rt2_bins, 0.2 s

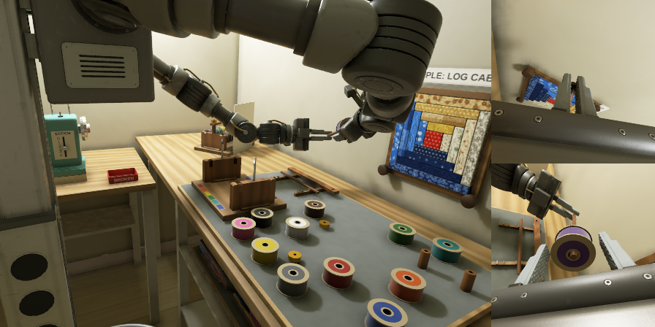R 685 -183 1045, 47 81 -35, 74 -14 66, 76. L 777 -30 981, 87 -50 0, 17 29 94, 8. Base. Camera -32 -771 1206, 51 80 -31, 85 -52 4

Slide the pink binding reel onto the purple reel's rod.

0 107 112 131 121 141 123 80 128 128 128 128 128 128 255 128 128 128
